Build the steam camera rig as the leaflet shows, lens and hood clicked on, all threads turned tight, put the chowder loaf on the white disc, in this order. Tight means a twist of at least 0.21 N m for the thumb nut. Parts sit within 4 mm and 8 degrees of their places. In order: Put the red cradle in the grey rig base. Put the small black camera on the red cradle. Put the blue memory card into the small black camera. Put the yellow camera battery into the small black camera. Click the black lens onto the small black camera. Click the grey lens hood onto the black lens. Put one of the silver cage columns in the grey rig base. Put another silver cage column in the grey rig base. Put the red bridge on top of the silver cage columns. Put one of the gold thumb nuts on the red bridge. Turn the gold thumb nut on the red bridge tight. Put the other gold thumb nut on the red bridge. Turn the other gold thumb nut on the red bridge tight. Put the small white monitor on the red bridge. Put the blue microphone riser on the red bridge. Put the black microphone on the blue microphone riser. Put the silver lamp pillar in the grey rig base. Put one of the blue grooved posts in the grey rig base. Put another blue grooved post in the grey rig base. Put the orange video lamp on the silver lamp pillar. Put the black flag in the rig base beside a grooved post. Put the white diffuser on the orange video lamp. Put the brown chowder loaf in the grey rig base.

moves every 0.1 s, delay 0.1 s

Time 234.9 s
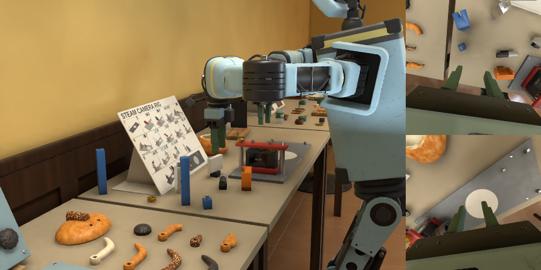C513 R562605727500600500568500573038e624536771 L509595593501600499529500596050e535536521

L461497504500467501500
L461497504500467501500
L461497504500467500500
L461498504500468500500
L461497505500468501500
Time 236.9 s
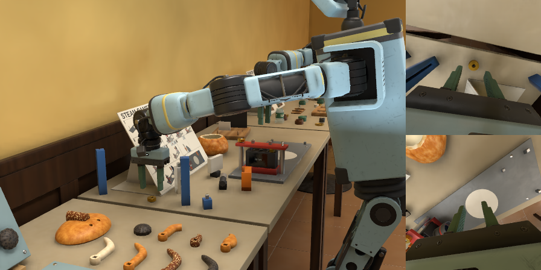C513 R562605727500600500568500573038e624536771 L459627598500600500408500539050e519550554

hold
L500505499
L500510498
L499515498500499500500
L499518499
L500517499
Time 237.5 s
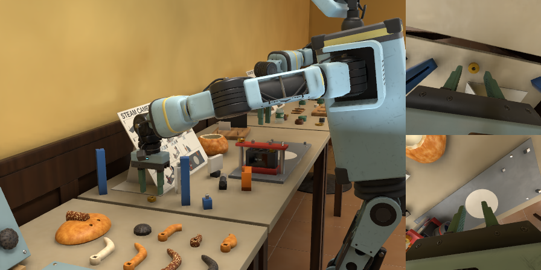C513 R562605727500600500568500573038e624536771 L459632597500600500407500538050e519554556

L500511499
L500506500
L500502500
hold
L500499500500500500460
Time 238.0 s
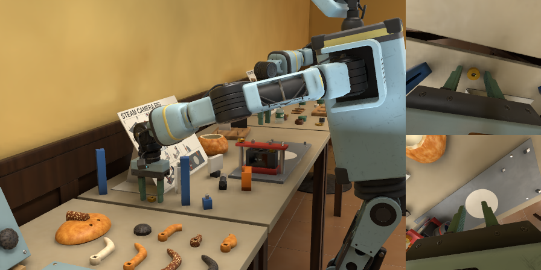C513 R562605727500600500568500573038e624536771 L459637597500600500407500538050e519555556

L500500500500500500460
L500500500500500500460
L500500500500500500470
hold
hold
L500495500
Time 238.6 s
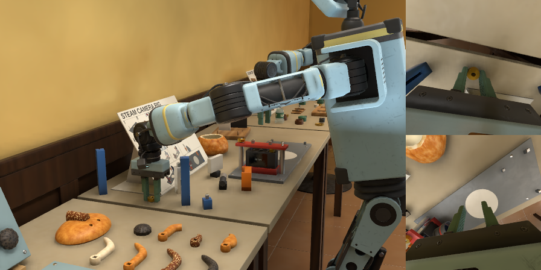C513 R562605727500600500568500573038e624536771 L459636597500600500407500538027e519555556

L500488500
L500477500
L500467500e499481491
L501456500e500475489
L505450502500502500500e501475488
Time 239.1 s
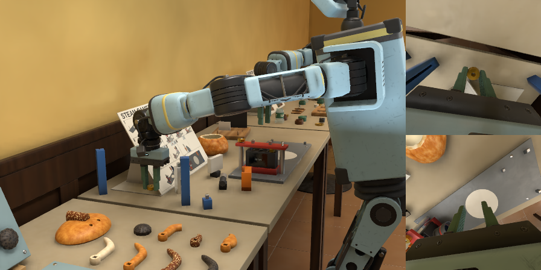C513 R562605727500600500568500573038e624536771 L459625597500600500407500538027e519550554

L516452509500507500500e504476485
L531463515500512499500e505481484
L543476521500517499500e505487485
L550485525500520499500e505491488
L554492527500522499500e503494493
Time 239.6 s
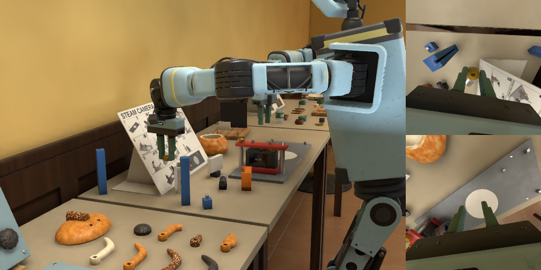C513 R562605727500600500568500573038e624536771 L477604606500600500420500560027e522538544

L554493527500522500500e501495498
L554495527500522499500e499496502
L554494528501522499500e497496507
L555494528500522499500e496496512
L555494527500522499500e495496517
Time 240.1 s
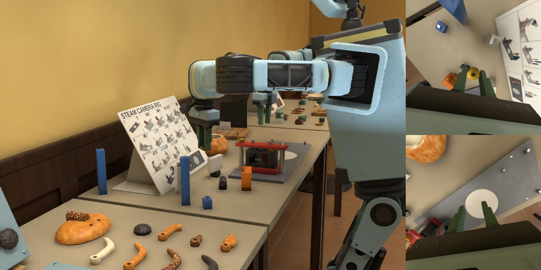C513 R562605727500600500568500573038e624536771 L506601621499600500451500587027e521535546

L555494528500522499500e493495522
L555495527500522499500e492496528
L554494527501522500500e493496532
L553493527501522500500e494495537
L554494527500522499500e495495543
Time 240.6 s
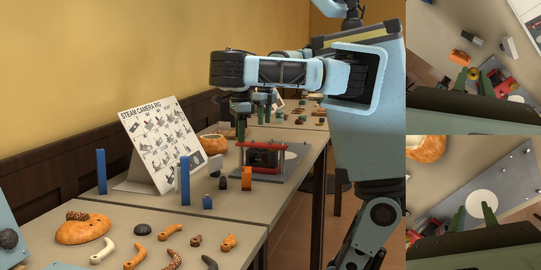C513 R562605727500600500568500573038e624536771 L536597637499600500491500600027e517532562

L554494527500521499500e498495547
L552494526500521499500e501495550
L550495524500521499500
L543495521500517500500
L535495517501514500500
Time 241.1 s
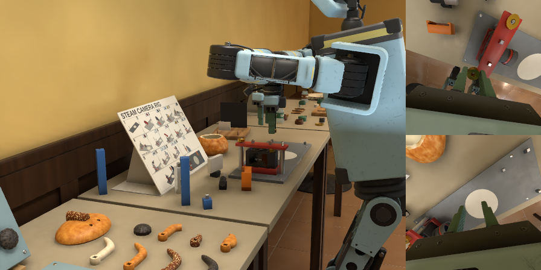C513 R562605727500600500568500573038e624536771 L561595650500600500526500596027e517531584

L523497511501510499500
L514499507500506499500
hold
L501500501
hold
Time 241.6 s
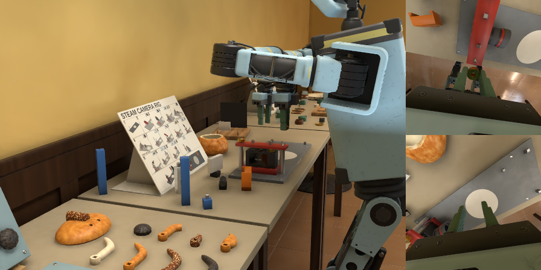C513 R562605727500600500568500573038e624536771 L570594654500600500539500592027e519530597

hold
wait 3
L500504501
L499509502
L497515503500500501500
L496518504
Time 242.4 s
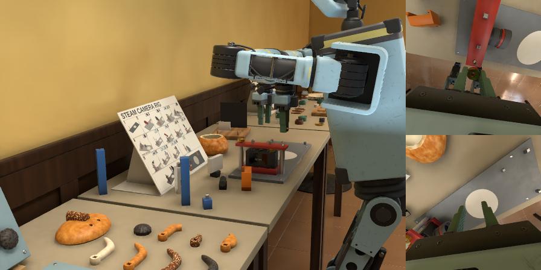C513 R562605727500600500568500573038e624536771 L570596655500600500538500592027e519531597

L498516503
L500512501
L500509500
L500507500
L500505500
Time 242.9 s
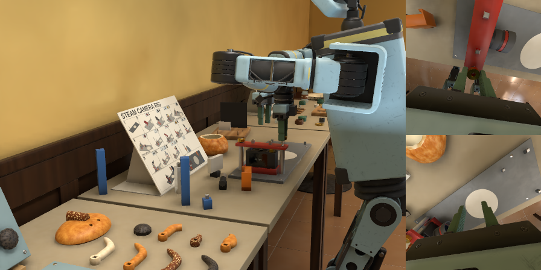C513 R562605727500600500568500573038e624536771 L569604656499600500539500592027e519536598

L500504500
hold
hold
hold
L500502501
L500504500
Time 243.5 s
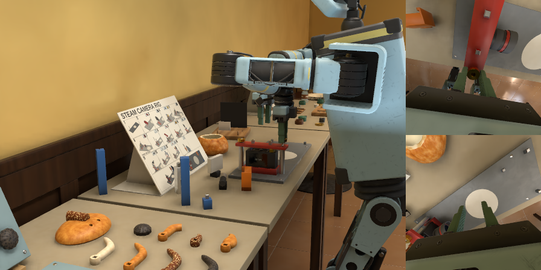C513 R562605727500600500568500573038e624536771 L569606656499600500539500592027e519537599

L500505500
L500504500
L500503500
hold
hold
L500501500500511500500
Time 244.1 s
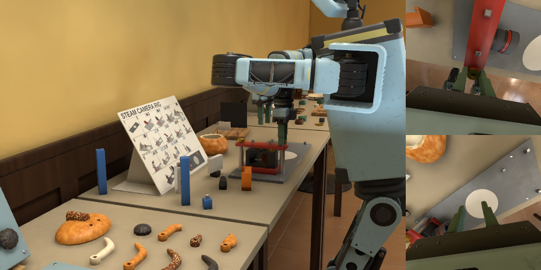C513 R562605727500600500568500573038e624536771 L569607656499600500538500592027e519538599

L500500500500524500500e500495500
L500500500500538500500
L500500500500548500500
L500500500501552500500
L500500500501553500500e500496500
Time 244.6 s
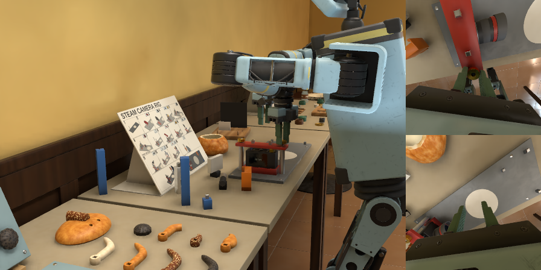C513 R562605727500600500568500573038e624536771 L569607656499600500586501552027e519537599

L500500500500553500500
L500500500500553500500
L500500500500553500500
L500500500500553500500e501496500
L500500500500553500500
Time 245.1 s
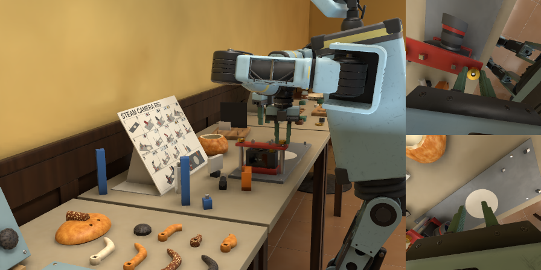C513 R562605727500600500568500573038e624536771 L569607656499600500593501464027e519536599

L500500500500553500500
L500500500501553500500
L500500500501553500500e500496500
L500500500500553500500
L500500500501553500500
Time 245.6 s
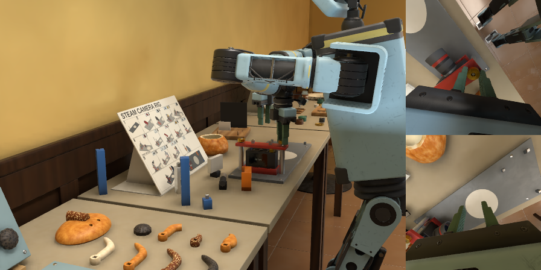C513 R562605727500600500568500573038e624536771 L569607656499600500510500401027e520534600

L500500500501553500500
L500500500501553500500e501496501
L500500500501553500500
L500500500501553500500
L500500500501554500500
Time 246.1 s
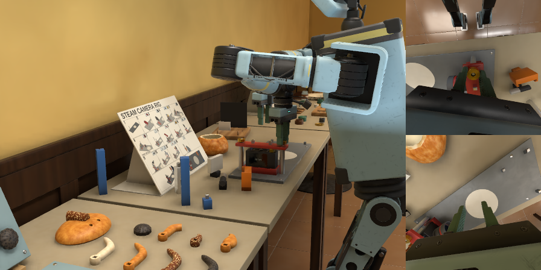C513 R562605727500600500568500573038e624536771 L569607656499600500429499430027e520533600

L500500500501554500500
L500500500501553500500e500497500
L500500500501551500500
L500500500501542500500
L500500500500530500500
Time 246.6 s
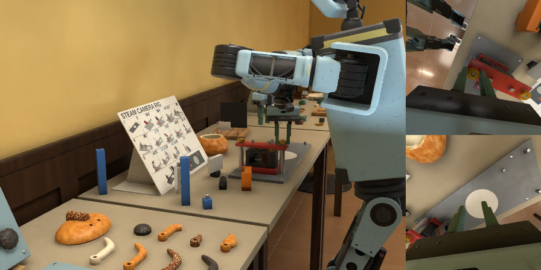C513 R562605727500600500568500573038e624536771 L569607656499600500405499530027e520532600

L500500500500516500500
hold
L500500500500501500500
hold
hold
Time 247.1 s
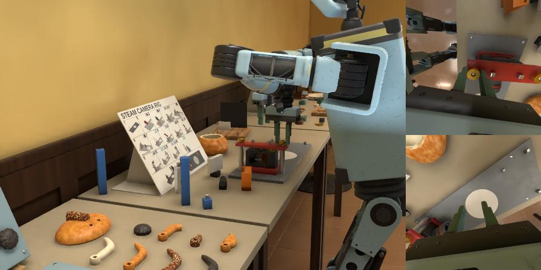C513 R562605727500600500568500573038e624536771 L569607656499600500413499549027e520532600

L500500500500500500512
hold
hold
hold
L500500500500498500500
L500500500500488500500
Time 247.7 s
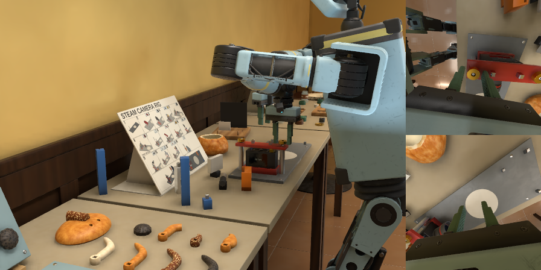C513 R562605727500600500568500573038e624536771 L569607656499600500413499549039e520532600

L500500500500476500500
L500500500499461500500e501499501
L500500500499450500500
L500500500500446500500
L500501500500444500500e499501499
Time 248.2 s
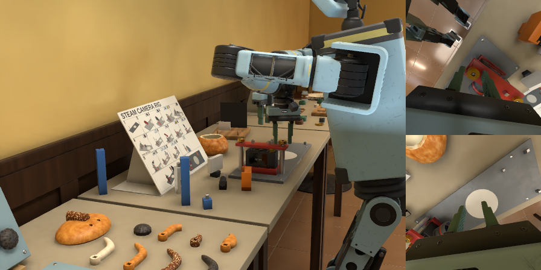C513 R562605727500600500568500573038e624536771 L569607656499600500401499486039e520532600

L500500500500444500500
L500500500500444500500
L500500500500444500500e500501500
L500500500499444500500
L500500500499444500500
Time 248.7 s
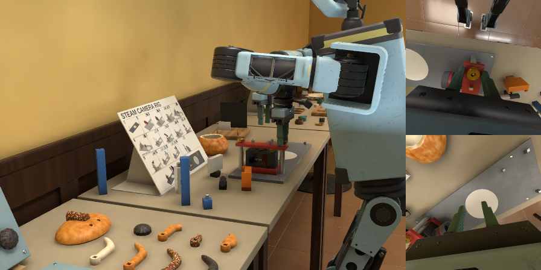C513 R562605727500600500568500573038e624536771 L569607656499600500464500407039e520533600

L500500500500444500500
L500500500500444500500e500501499
L500500500500445500500
L500500500500445500500
L500500500500444499500e499502500
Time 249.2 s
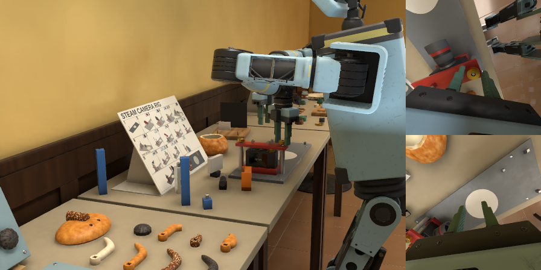C513 R562605727500600500568500573038e624536771 L569607656499600500571501430039e520535599

L500500500500444500500
L500500500499444500500
L500499500500444500500
L500500500500444500500e500502499
L500501500500444499500
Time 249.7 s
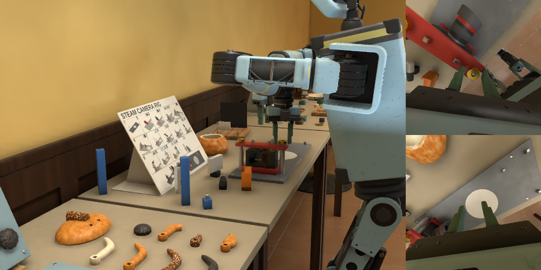C513 R562605727500600500568500573038e624536771 L568607656499600500598501518039e519536599

L500500500500444499500
L500500500499444500500e500502500
L500500500499445500500
L500500500500445500500
L500500500500446500500e499503499
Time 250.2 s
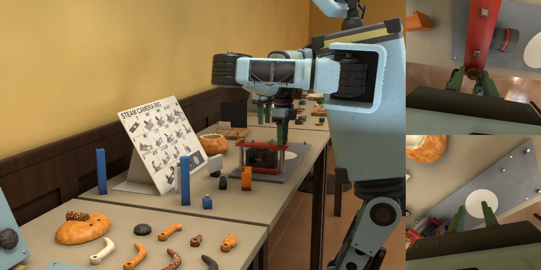C513 R562605727500600500568500573038e624536771 L568607656499600500523500597039e519538599

L500500500500456500500
L500500500500468500461
L500500500500483500500
hold
hold
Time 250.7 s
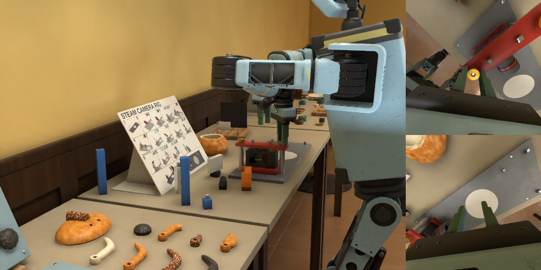C513 R562605727500600500568500573038e624536771 L568607656499600500473500596027e519539598

L500500500500502500500
L500500500500512500500
L500500500500524500500
L500500500500539500500e501495501
L500500500500550500500
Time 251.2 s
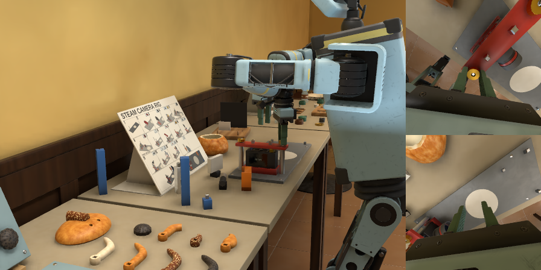C513 R562605727500600500568500573038e624536771 L568607656499600500509500600027e519538599

L500500500501555500500
L500500500501556500500e500496501
L500500500501556500500
L500500500501556500500
L500500500501556500500
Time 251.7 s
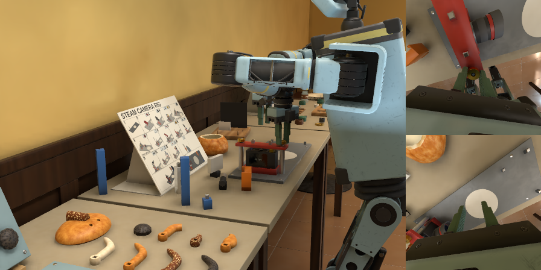C513 R562605727500600500568500573038e624536771 L568607656499600500586501552027e519537599

L500500500500556500500e501495501
L500500500500556500500
L500500500500556500500
L500500500500555500500e500497500
L500500500501556500500
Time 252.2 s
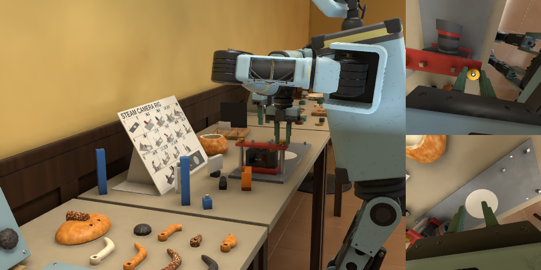C513 R562605727500600500568500573038e624536771 L569607656499600500581500442027e520535599

L500501500501556500500
L500501500500555500500e500496501
L500501500500556500500
L500501500501556500500
L500501500501556500500
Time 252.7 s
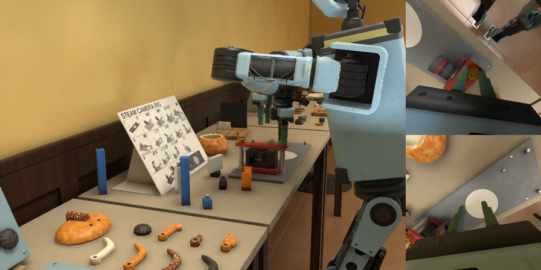C513 R562605727500600500568500573038e624536771 L569607656499600500500500400027e520534600

L500501500501556500500e501496501
L500501500501556500500
L500501500501556500500
L500501500501556500500
L500501500501556500500
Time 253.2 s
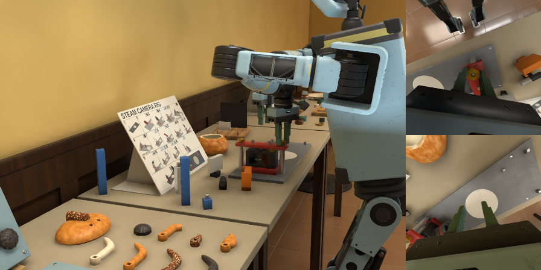C513 R562605727500600500568500573038e624536771 L569607656499600500408499460027e520532600

L500501500501556500500e500497500
L500501500500554500500
L500501500500544500500
L500501500500532499500
L500500500500517500500
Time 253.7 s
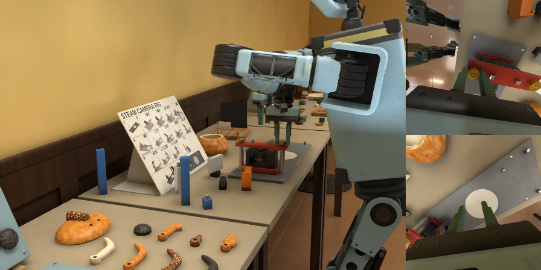C513 R562605727500600500568500573038e624536771 L568607656499600500411499546027e520532600

L500500500500505500500
hold
hold
L500500500500500500512
hold
hold
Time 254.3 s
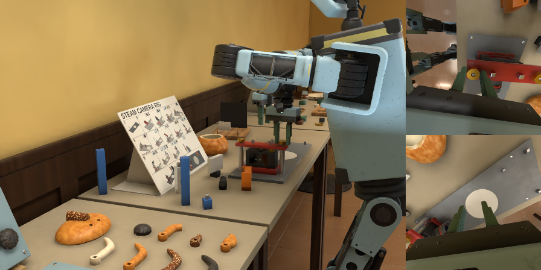C513 R562605727500600500568500573038e624536771 L568607656499600500413499550039e520532600

hold
L500500500500494500500
L500500500500482500500
L500500500500468500500
L500500500500455500500e500500500
